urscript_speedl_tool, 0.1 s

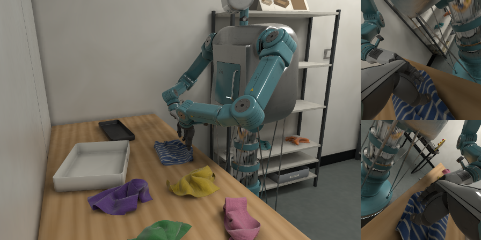R 3 482 1327, -4 100 -2, 51 0 -86, 37, tips 15 21 125, 21 72 126, 4 74 125. L 32 486 1210, -4 100 -2, -3 -2 -100, 37, tips 15 -21 124, 21 -73 125, 4 -74 125. Base. Camera 532, -1 29 96, 100 2 0

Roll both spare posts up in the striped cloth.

speedl(in_tool([0.017, 0.001, 0.008, 0.00, 0.00, 0.00]), a=5) # right
rq_move(153) # right
set_thumb([0.000, 0.000, 0.000]) # right
set_index([0.000, 0.000, 0.000]) # right
set_middle([0.000, 0.000, 0.000]) # right
speedl(in_tool([0.017, -0.007, 0.006, 0.00, 0.00, 0.00]), a=5) # left
rq_move(152) # left
set_thumb([0.000, 0.000, 0.000]) # left
set_index([0.000, 0.000, 0.000]) # left
set_middle([0.000, 0.000, 0.000]) # left
set_base([0.000, 0.000, 0.00])
